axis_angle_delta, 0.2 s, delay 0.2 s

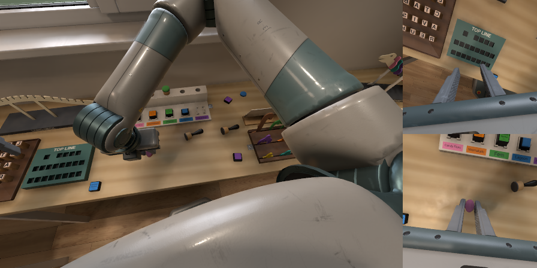R 392 66 75, 28 -6 -96, -21 -98 0, 22. L 444 401 186, 0 -1 -100, 30 -95 1, 50. Base. Camera 119 -22 548, 49 -19 -85, -35 -94 0

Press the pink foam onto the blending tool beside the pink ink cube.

right position: 2.2 0.1 1.3; rotation: -0.05 -0.99 0.10 0.5; gripper: 2.6
left position: 0.0 0.0 0.0; rotation: 0.98 0.17 0.07 0.1
